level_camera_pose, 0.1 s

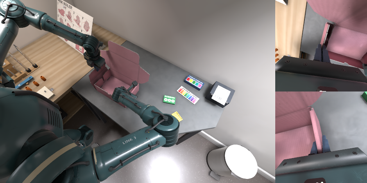R -33 746 400, 28 86 43, 83 1 -55, 10. L -250 632 528, -14 98 11, 84 18 -52, 2. Base. Camera 1594, 0 87 50, 100 0 0
R492687350528586543583501445010 L438658382486598511584518448002 B500500500

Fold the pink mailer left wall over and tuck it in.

R492691350531584545583500444009 L444658379472595517581533451018
